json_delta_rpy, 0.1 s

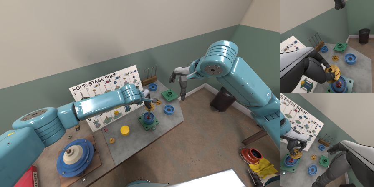R 433 -250 333, 0 0 -100, 100 0 0, 96, tips 15 -12 123, 21 106 124, 4 106 125. L 478 -143 186, -11 -32 -94, -95 31 1, 8, tips 16 -30 124, 15 -62 125, 7 -45 63. Base. Camera 117 -16 665, 68 -14 -72, -20 -98 0

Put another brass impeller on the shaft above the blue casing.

{"left": {"position": {"x": 0.3, "y": 0.2, "z": -5.1}, "grip": 0.00}}
